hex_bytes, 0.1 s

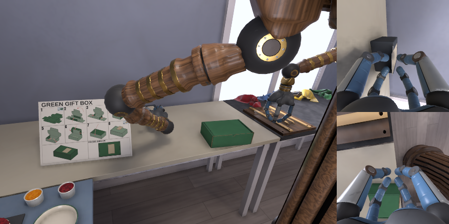R 648 492 975, 0 100 0, -55 0 -84, 22, tips 0 -21 179, 21 0 179, 0 21 179, -21 0 179. L -87 555 1129, -34 17 92, -70 -70 -13, 37, tips 0 28 179, 29 0 179, 0 -29 179, -28 0 179. Base. Camera 632, 2 44 90, 100 -4 0

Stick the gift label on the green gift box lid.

7908277E379A7B3800E2F800800800800800800800800800800800800800800800800800800D788007B28007BA8007FE8008447FE83F8007FE800800800
